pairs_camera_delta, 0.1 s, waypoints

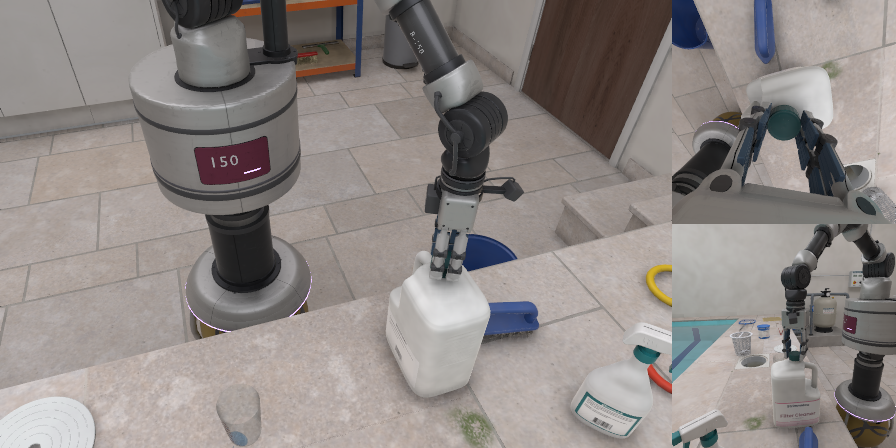R 186 58 853, 0 75 66, -17 65 -74, 44. Camera 898, 0 -75 -66

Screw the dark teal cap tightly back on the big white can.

position x=-1 y=+1 z=+2 rotation rx=+0.5 ry=+0.3 rz=+0.3 grip=-9
